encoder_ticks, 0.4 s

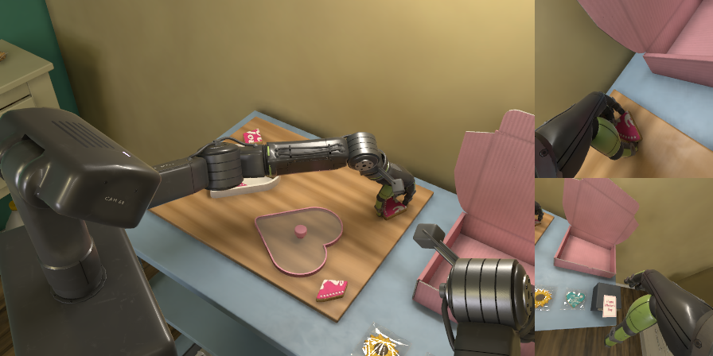R joints 107 63 -73 108 -99 91 -136, 479 -289 289, 1 1 -100, 100 0 1, 96, tips 15 -12 123, 21 106 124, 4 106 125, -13 107 122, -28 104 102. L joints 73 18 -63 49 46 -62 30, 714 172 29, 0 0 -100, -100 0 0, 38, tips 15 -11 124, 15 -84 125, 6 -44 74, -10 -40 66, -21 -39 59. Torso joints 387. Base. Camera 46 -480 903, 34 67 -66, 88 -47 -1
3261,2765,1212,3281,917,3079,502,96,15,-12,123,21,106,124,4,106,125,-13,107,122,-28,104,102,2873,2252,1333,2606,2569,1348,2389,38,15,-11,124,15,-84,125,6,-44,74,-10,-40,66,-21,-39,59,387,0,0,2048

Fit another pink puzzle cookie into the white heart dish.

3261,2765,1212,3281,917,3079,502,96,15,-12,123,21,106,124,4,106,125,-13,107,122,-28,104,102,2879,2252,1334,2608,2571,1341,2387,22,15,-19,124,16,-76,125,6,-44,69,-10,-40,60,-20,-41,55,387,0,0,2048
